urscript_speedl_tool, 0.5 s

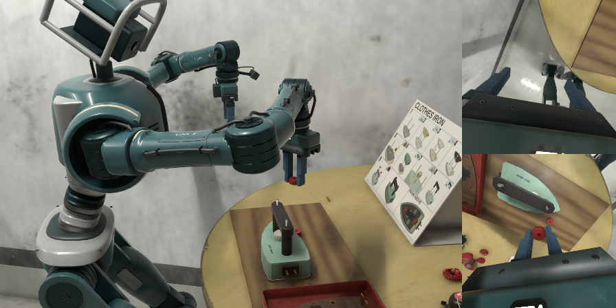R 133 492 1150, 0 100 0, -70 0 72, 26. L -22 459 1538, 0 100 0, 10 1 -99, 110. Base. Camera 1467, -1 35 94, 100 4 0

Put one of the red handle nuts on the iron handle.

speedl(in_tool([0.169, -0.097, -0.002, 0.01, -0.01, -0.12]), a=5) # right
rq_move(255) # right
speedl(in_tool([0.000, 0.000, 0.000, 0.00, 0.00, 0.00]), a=5) # left
rq_move(0) # left
set_base([0.000, 0.000, 0.000])
